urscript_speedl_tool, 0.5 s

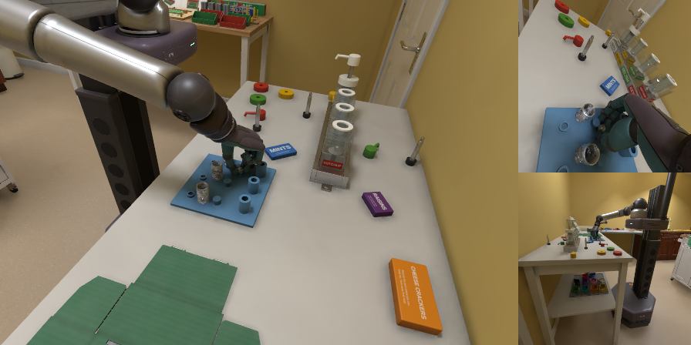R -18 406 514, 0 100 0, 78 0 63, 14, tips 15 33 125, 24 65 125, 7 59 126, -10 40 66, -21 39 60. Base. Camera 1289, 4 63 78, 100 -7 0

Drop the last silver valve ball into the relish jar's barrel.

speedl(in_tool([-0.002, 0.016, -0.087, 0.00, 0.00, 0.04]), a=5)
rq_move(255)
set_thumb([0.004, 0.013, -0.004])
set_index([-0.002, -0.007, -0.002])
set_middle([0.000, -0.007, -0.002])
set_ring([0.000, 0.000, -0.010])
set_little([0.000, -0.001, -0.008])
set_base([0.000, 0.000, 0.000])
